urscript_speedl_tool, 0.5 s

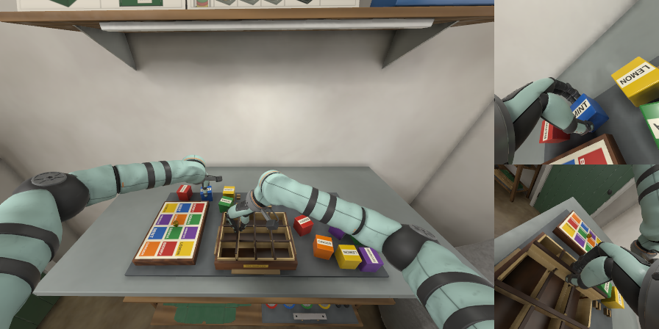R -33 457 317, -2 100 1, -99 -3 14, 2, tips 13 30 105, 20 43 106, 5 46 105. L -178 479 518, 0 100 0, 19 0 -98, 43, tips 12 -9 105, 20 -65 106, 6 -65 105. Base. Camera 538, 0 56 83, 100 1 0

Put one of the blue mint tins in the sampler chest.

speedl(in_tool([0.001, -0.002, 0.005, 0.00, 0.00, 0.00]), a=5) # right
rq_move(255) # right
set_thumb([0.000, 0.000, 0.000]) # right
set_index([0.000, 0.000, 0.000]) # right
set_middle([0.000, 0.000, 0.000]) # right
speedl(in_tool([0.001, 0.000, -0.024, 0.00, 0.00, 0.00]), a=5) # left
rq_move(168) # left
set_thumb([0.000, -0.004, 0.000]) # left
set_index([-0.002, 0.004, -0.002]) # left
set_middle([0.000, 0.003, 0.000]) # left
set_base([0.000, 0.000, 0.000])
